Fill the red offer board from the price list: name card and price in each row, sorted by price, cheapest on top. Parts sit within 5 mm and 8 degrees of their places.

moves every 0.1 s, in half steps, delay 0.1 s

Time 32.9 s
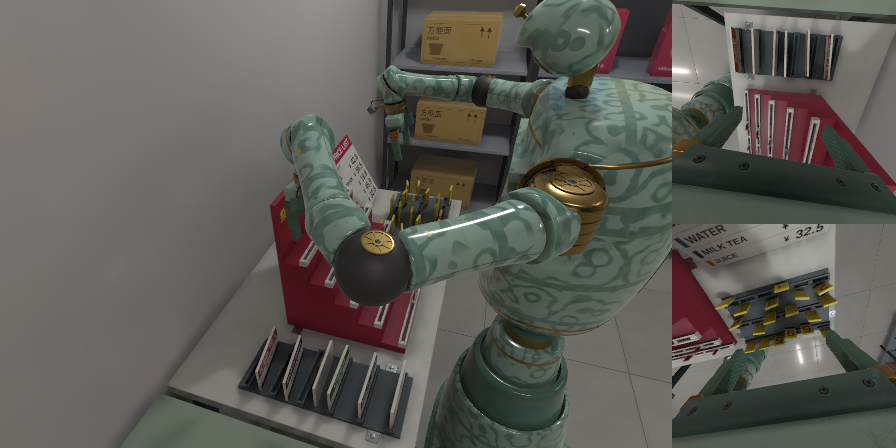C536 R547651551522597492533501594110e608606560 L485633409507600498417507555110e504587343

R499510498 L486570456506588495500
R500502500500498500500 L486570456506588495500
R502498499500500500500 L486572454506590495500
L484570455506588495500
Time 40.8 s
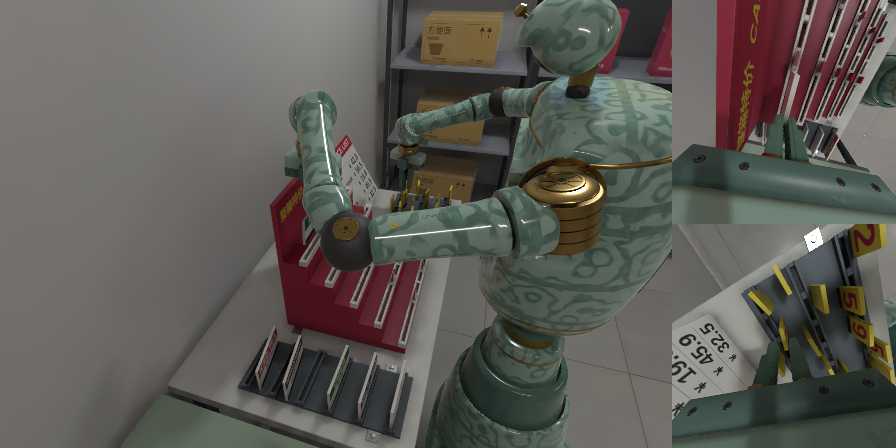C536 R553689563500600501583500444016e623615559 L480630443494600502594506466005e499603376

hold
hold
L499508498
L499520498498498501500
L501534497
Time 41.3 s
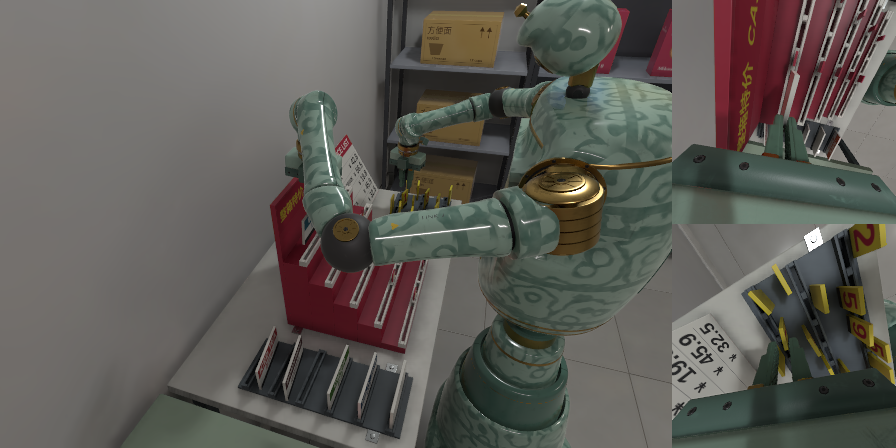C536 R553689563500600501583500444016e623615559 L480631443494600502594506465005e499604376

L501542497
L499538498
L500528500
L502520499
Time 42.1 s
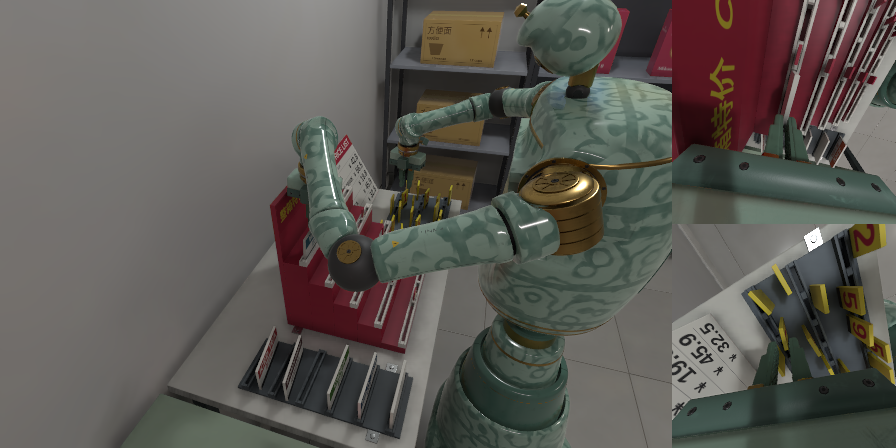C536 R553689563500600501583500444016e623615559 L480643442494600501594506466005e501613376

L502500499
hold
hold
R500510500 L502500499500500500511
R500520500
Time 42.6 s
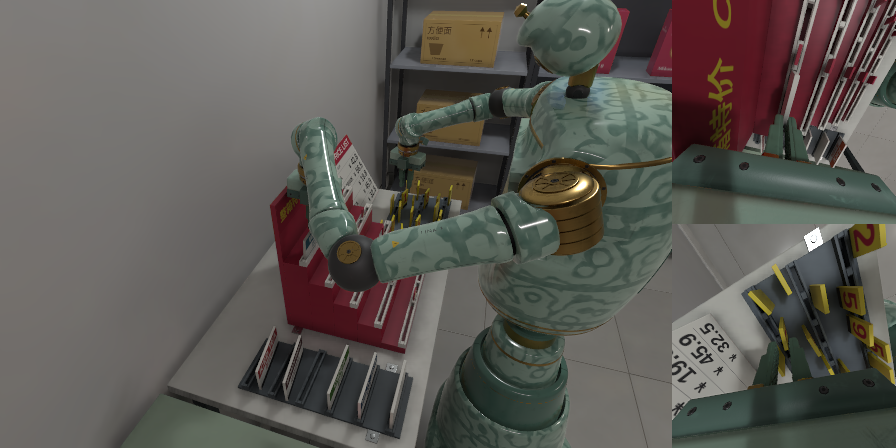C536 R553689563500600501583500444016e623615559 L480643442494600501594506466005e501613376

R502526499
R502524499 L500498500
R500518500 L500490500
R500510500 L502480499500498500500
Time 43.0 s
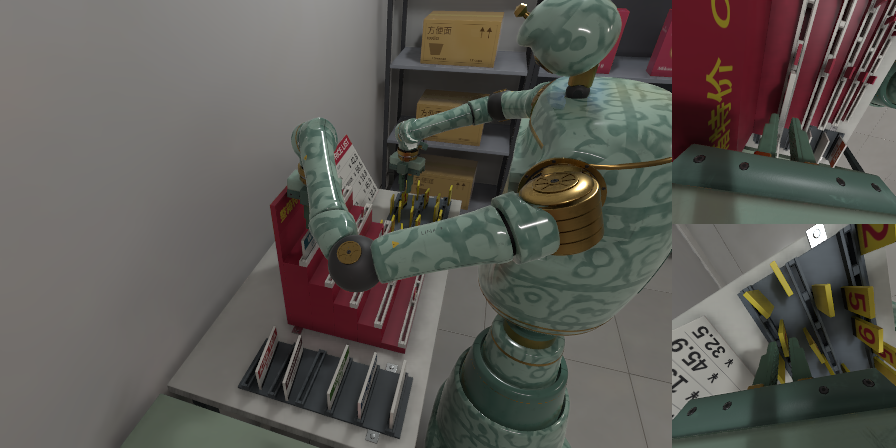C536 R553694563500600501583500444016e622618559 L480644442494600501594506466016e501613376

R500504500 L505462491500492500500
R502502499500500500484 L510448484502482499500
L520460467502458499500
L531486448503436497500
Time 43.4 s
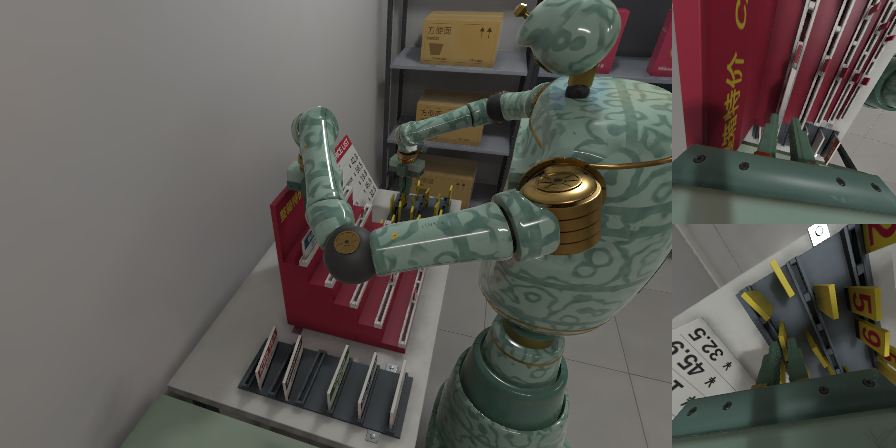C536 R553696563500600501583500445005e622618558 L481636441494600501596506472016e499607374

L539518436505420496500
L541542431505412496500e514508419
R500494500 L542558428503408497500
R500486500 L544562427503406497500
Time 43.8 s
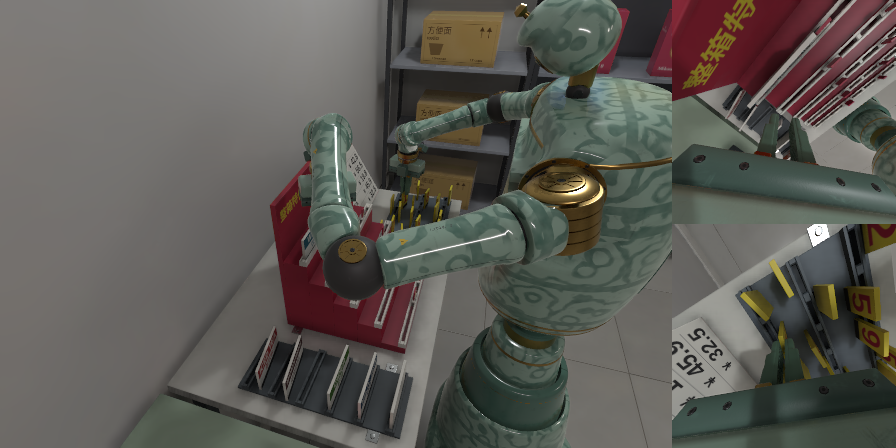C536 R553696563500600501583500445005e622618558 L488639428495600501596504527016e500603359

R499464498 L544562427503408497500
R498442495 L544562427503408497500
R490422483500498500500 L544564427503408497500
R478410466500496500500 L544564427503408497500
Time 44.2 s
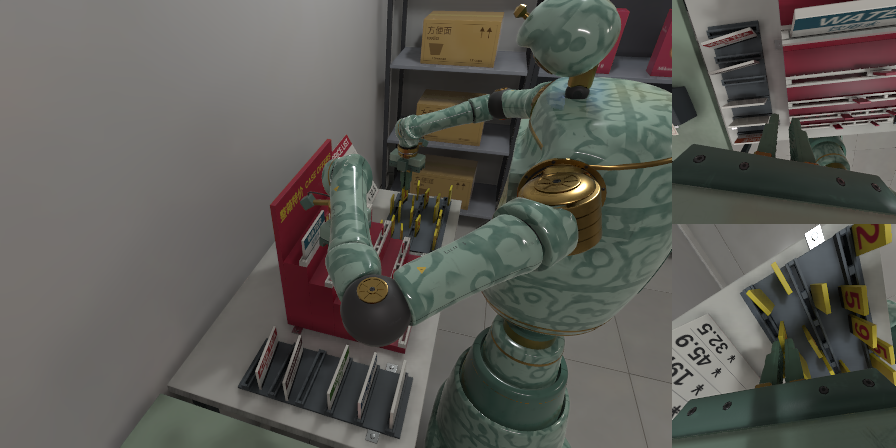C536 R553688562500600501583501444005e623615559 L497652413496600500556502583016e507606341

R464412446500496500500 L542562428503408497500
R452422429500494500500 L543562430501408497500
R446434419500492500500 L543562430501410497500
R441442415500492500500 L543562430501410497500
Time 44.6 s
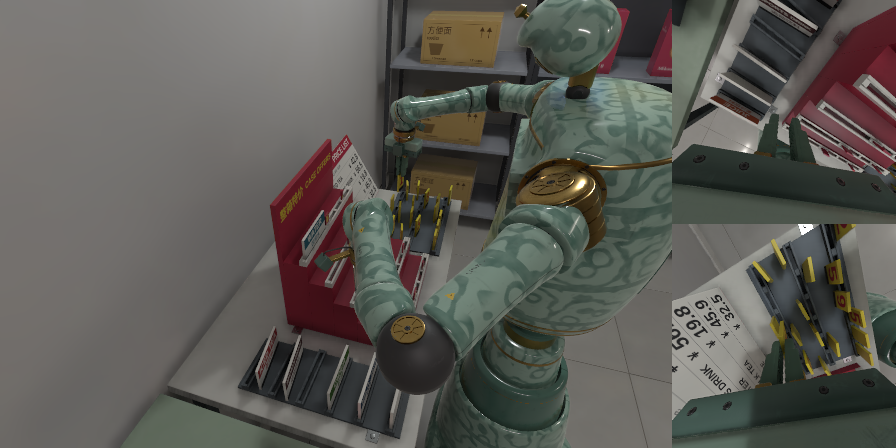C536 R546670552499600501585501447005e617611560 L507666397498600500490500599016e517607326

R441446410500494500500 L543560430501408497500
R441448410501494502500 L543560430501410497500
R440448411501492502500 L538558434501416497500
R440448411499492503500 L535550442499424498500
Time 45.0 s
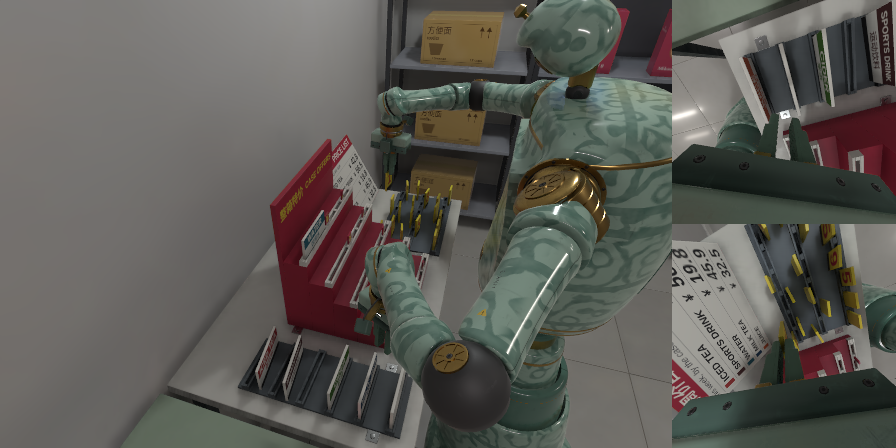C536 R533658533499600502587502451005e601608557 L516680382499600500429500571016e529604314

R440448411499494503500 L525534458499446498500
R440448411501494502500 L515520475499470498500
R440446411501492502500 L507508490500486500500
R440448411501492502500 L501502497
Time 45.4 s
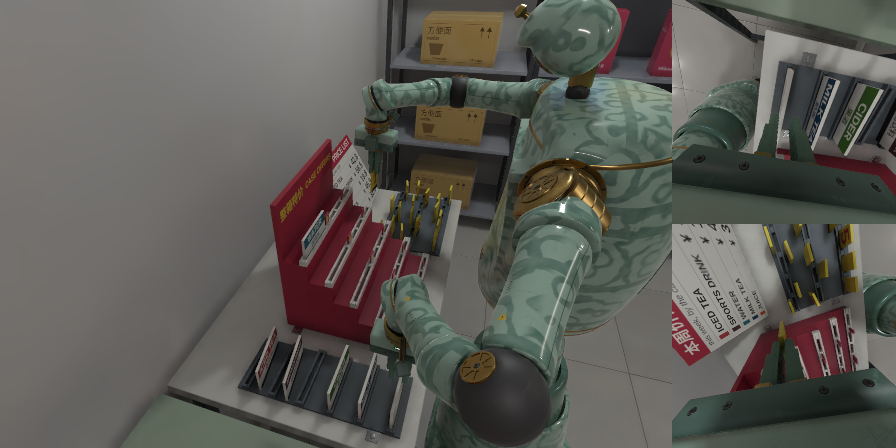C536 R519647514497600502590503456005e582602549 L521688372500600499407501536016e535601309

R440448411499494503500
R441448410499494503500
R441452410500492504500
R440460411502492504500e440478413
